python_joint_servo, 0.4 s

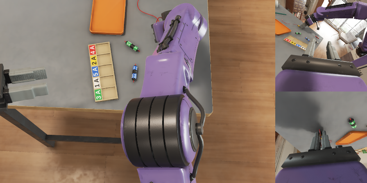R joints 136 -9 -20 87 67 -38 -48, 663 -297 27, 49 9 -86, -18 98 0, 11. L joints 128 51 51 116 39 -34 100, 474 8 179, 12 -98 -15, -92 -17 36, 40. Torso joints 577. Camera 200 -170 769, 36 -4 -93, -11 -99 0
right.servo_j([2.368, -0.162, -0.354, 1.516, 1.161, -0.671, -0.830])
right.gripper.move(0.011)
left.servo_j([2.228, 0.898, 0.884, 2.033, 0.679, -0.587, 1.753])
left.gripper.move(0.040)
torso.move(0.577)

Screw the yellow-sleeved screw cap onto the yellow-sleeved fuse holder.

right.servo_j([2.354, -0.155, -0.345, 1.518, 1.164, -0.650, -0.848])
right.gripper.move(0.000)
